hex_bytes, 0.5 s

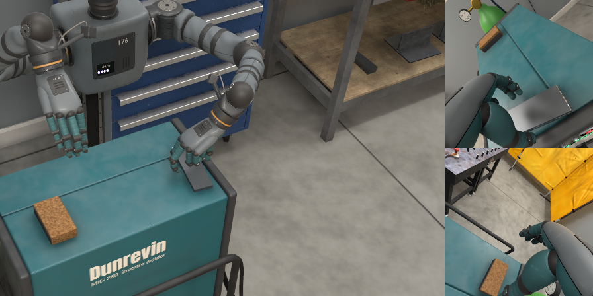R -217 1083 1119, 0 100 0, 52 0 -86, 96, tips 15 -12 123, 21 106 124, 4 106 125, -13 107 122, -28 104 102. L 47 1309 1273, 0 100 0, 88 0 47, 68, tips 15 -6 125, 24 -88 126, 6 -88 125, -10 -40 65, -22 -40 57. Camera 1339, 7 70 71, 100 -9 0

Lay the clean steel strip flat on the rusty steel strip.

7FF8008008008008000008008008008008008008008008008008008008008008008088004BF8008008004D58008008008008008007FE80D800800800800805800815
